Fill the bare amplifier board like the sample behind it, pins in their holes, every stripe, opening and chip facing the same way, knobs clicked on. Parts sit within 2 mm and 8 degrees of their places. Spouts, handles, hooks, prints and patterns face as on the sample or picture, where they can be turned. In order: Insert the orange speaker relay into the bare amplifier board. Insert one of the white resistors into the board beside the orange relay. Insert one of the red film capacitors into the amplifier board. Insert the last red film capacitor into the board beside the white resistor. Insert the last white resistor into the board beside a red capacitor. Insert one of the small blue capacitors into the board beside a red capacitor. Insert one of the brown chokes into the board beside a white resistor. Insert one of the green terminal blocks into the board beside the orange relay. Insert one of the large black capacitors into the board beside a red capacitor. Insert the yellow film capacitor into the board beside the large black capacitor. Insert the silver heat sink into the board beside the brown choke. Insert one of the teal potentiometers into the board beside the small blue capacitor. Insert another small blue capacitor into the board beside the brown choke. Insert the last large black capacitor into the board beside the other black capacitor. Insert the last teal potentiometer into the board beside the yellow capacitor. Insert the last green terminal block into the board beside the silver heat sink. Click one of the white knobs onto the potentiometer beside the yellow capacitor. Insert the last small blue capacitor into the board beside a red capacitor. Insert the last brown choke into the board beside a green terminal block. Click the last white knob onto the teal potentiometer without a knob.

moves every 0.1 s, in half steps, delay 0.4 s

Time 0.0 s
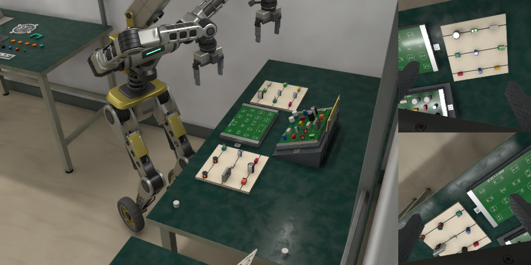C536 R497726647500600500577500564110e429670624 L564714714500600500577500564110e526675773

hold
B500500497
B502500490
B504500480
L500500497 B506500470
L500500497 B507500460
R499500499 B508500452
L500500497 B509499444
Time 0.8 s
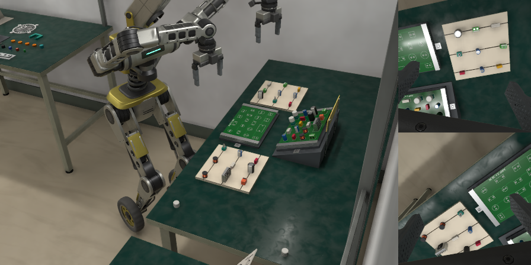C536 R496726646500600500578500563110e428670624 L564713711500600500578500563110e527675771

R499500499 B511499437
B512499431
B513499426
B514499423
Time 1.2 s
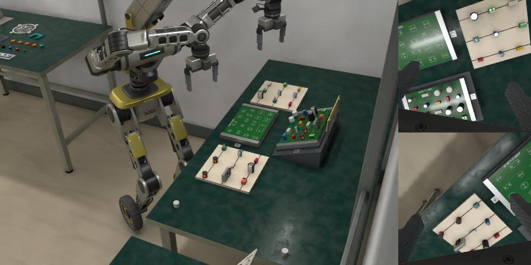C536 R489726634500600500585500552110e419670621 L564714689500600500585500552110e535675756

L499500499 B514499421
B514499420
B514499420
B513499422
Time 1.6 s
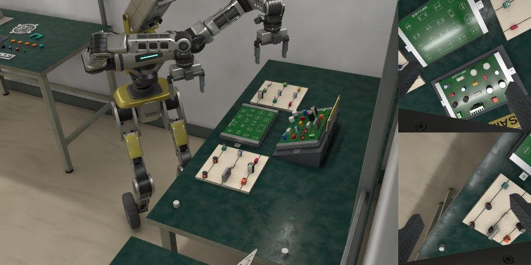C536 R473726617500600500594500533110e403670619 L559714655500600500594500533110e544675728

B513499425
B512499429
B512499434
B510500441
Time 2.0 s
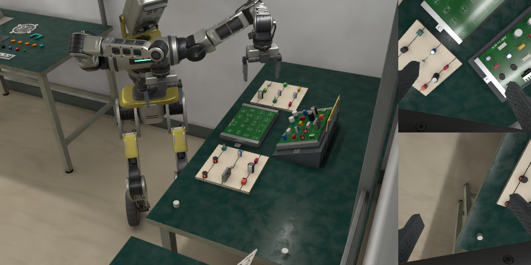C536 R455726603500600500599500512110e384670621 L546714622500600500599500512110e547675692

L501500501 B509500449
B507500457
B506500466
B504500476
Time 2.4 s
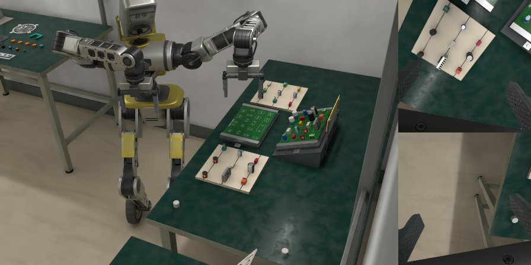C536 R431726593500600500599500488110e368670626 L524714590500600500599500488110e542675661

R503500500 L501500501 B503500486
L503500503
B501500504
B501500512
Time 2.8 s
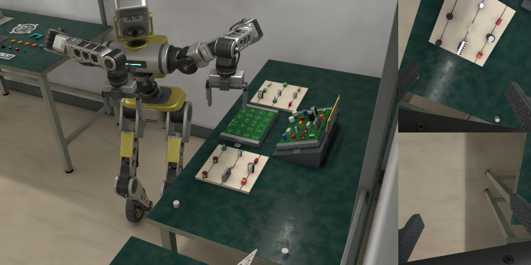C536 R419726591500600500597500477110e359670631 L512714577500600500597500477110e537675642

B503500518
B505500524
R501500499 L501500501 B506500531
B506500538
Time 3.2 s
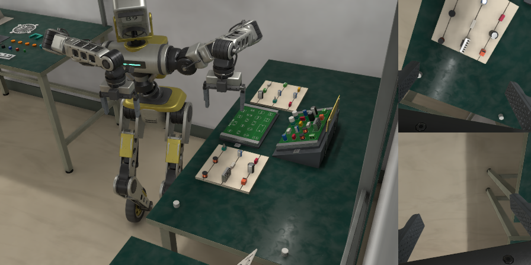C536 R417726590500600500597500476110e358670632 L510714575500600500597500476110e536675640

B507500544
R501500501 B509500549
L501500499 B510501555
B511501560
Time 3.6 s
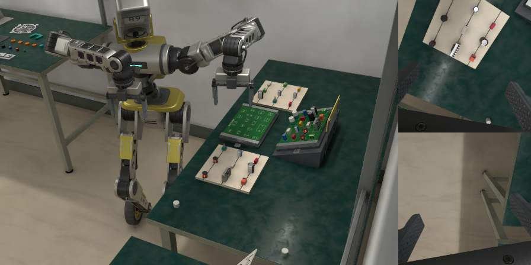C536 R424726588500600500598500482110e362670625 L517714579500600500598500482110e539675646

B511501565
B512500569
R500500500 B512501573
B513501576
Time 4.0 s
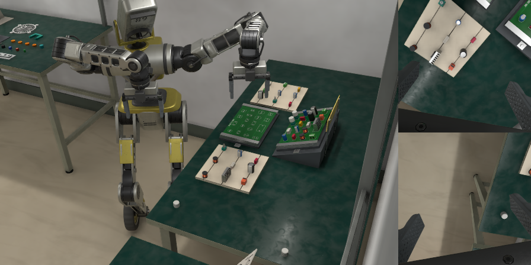C536 R441726585500600500600500499110e372670613 L534714592500600500600500499110e543675660

L501500501 B514501578
B514501581
R500500500 B514501583
B515501584
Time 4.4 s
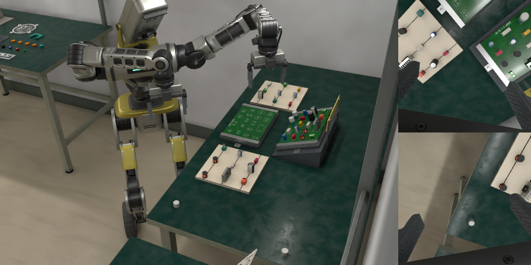C536 R462726585500600500598500520110e388670599 L552713612500600500598500520110e546675680

B515501584
B515501584
L499500501 B514501584
B514501583
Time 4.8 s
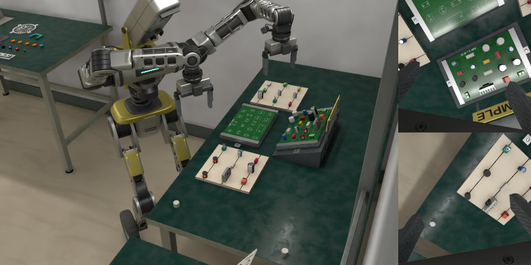C536 R486726592500600500590500544110e411670586 L566713640500600500590500544110e545675703

B514501581
B514501579
B513501576
B513501572
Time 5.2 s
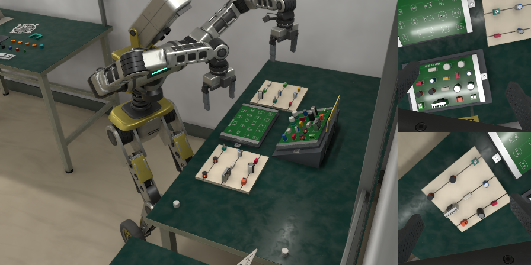C536 R506726602500600500578500563110e437670580 L573713667500600500578500563110e537675727

L500500500 B512501569
B511501565
B510501560
B510500555
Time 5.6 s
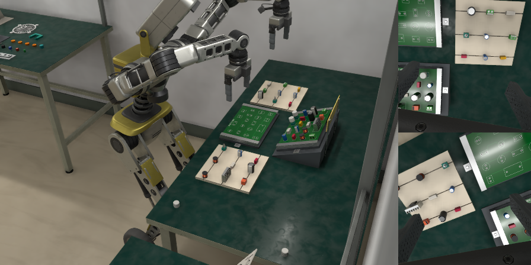C536 R526726620500600500558500581110e463670580 L573714700500600500558500581110e524675746

B509500549
R500500497 L500500497 B508500543
B506500537
L501500499 B505500531
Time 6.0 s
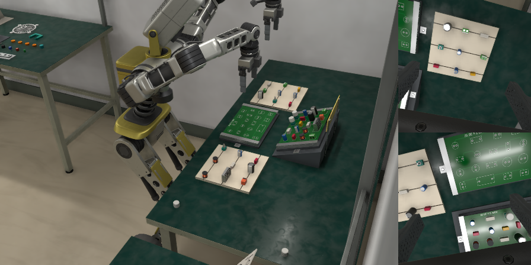C536 R537726636500600500542500591110e483670584 L568714724500600500542500591110e510675760

B504500525
B503500518
B502500511
R499500499
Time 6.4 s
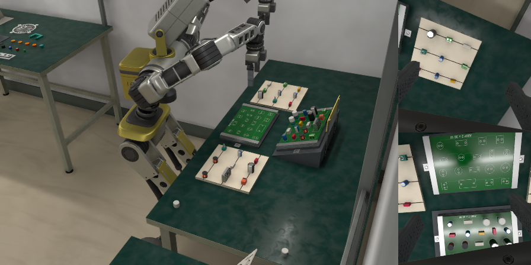C536 R542726646500600500530500595110e496670589 L562714738500600500530500595110e500675767

L501500499
hold
hold
hold
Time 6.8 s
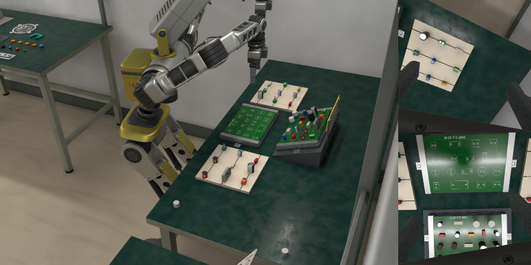C536 R544726651500600500526500597110e502670592 L560714743500600500526500597110e495675770

hold
L500502506
L499506513500502500500
L498510523499504499500e487508510
L495514531499506499500e482510513
L494518538497508497500e481518517
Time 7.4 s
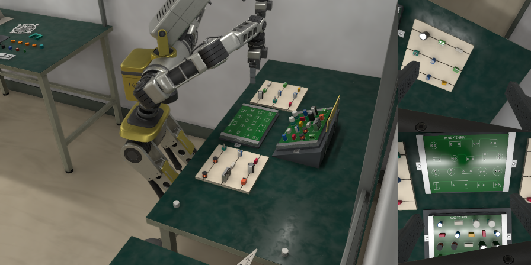C536 R544726651500600500526500597110e502670592 L560714743500600500526500597110e495675770

L492524543497510497500e481524520
L491532547496512499500e479528522
L490540545496516499500e479530522
L491546544496520499500e481538523
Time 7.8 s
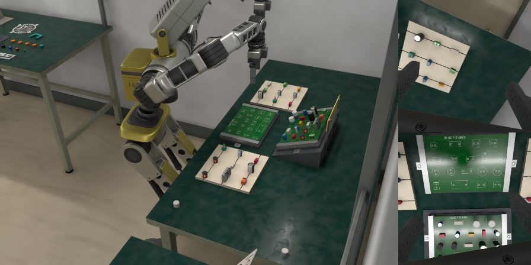C536 R544726651500600500526500597110e502670592 L559716748501600499529501596110e493677772

L491554541496524499500e484544523
L492562534494528500500e486548520
L493568524494532500500e492550517
L499572513494536500500e500552514
